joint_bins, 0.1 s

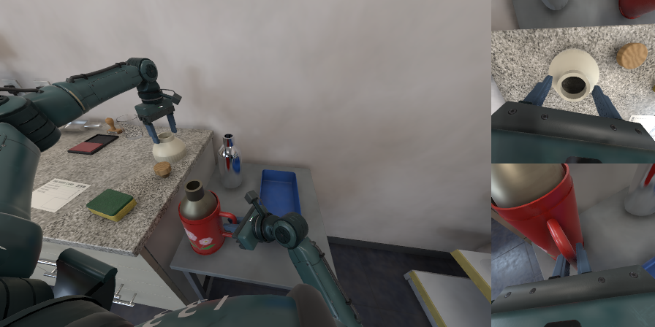R joints 14 -2 -44 107 35 -70 153, 365 159 100, 18 80 -58, 97 -22 0, 13. L joints 104 56 -97 60 95 -97 88, 534 474 269, 2 0 -100, -100 10 -2, 76. Torso joints 334. Base. Head 18 38. Camera 111 27 555, 75 24 -62, 31 -95 0

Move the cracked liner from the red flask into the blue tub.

128 128 128 128 128 128 128 1 129 127 128 126 128 126 128 177 128 128 128 128 128 128
